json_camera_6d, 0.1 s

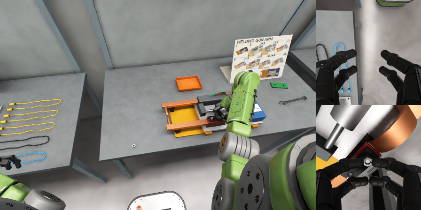R 344 73 805, -10 68 72, 80 49 -35, 12, tips 19 -14 129, 18 13 130, -18 9 128, -18 -8 128. L -569 269 573, 0 58 81, 15 80 -58, 45, tips 18 31 147, 18 -30 147, -18 -30 147, -18 30 147. Base. Head -9 54. Camera 806, 0 -58 -81
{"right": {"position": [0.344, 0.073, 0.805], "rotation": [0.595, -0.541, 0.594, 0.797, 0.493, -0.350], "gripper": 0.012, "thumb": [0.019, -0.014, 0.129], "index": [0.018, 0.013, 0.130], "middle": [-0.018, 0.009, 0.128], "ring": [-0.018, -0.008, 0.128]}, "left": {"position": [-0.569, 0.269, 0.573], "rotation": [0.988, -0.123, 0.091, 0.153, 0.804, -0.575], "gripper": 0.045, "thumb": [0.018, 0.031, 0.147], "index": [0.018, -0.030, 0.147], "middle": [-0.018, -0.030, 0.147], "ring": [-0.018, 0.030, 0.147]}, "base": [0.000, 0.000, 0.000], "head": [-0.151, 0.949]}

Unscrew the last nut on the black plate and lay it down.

{"right": {"position": [0.350, 0.077, 0.803], "rotation": [0.234, -0.675, 0.699, 0.971, 0.192, -0.140], "gripper": 0.000, "thumb": [0.019, -0.013, 0.129], "index": [0.018, 0.011, 0.129], "middle": [-0.018, 0.009, 0.128], "ring": [-0.018, -0.008, 0.128]}, "left": {"position": [-0.569, 0.269, 0.573], "rotation": [0.988, -0.123, 0.090, 0.153, 0.804, -0.575], "gripper": 0.045, "thumb": [0.018, 0.031, 0.147], "index": [0.018, -0.031, 0.147], "middle": [-0.018, -0.031, 0.147], "ring": [-0.018, 0.031, 0.147]}, "base": [0.000, 0.000, 0.000], "head": [-0.151, 0.949]}
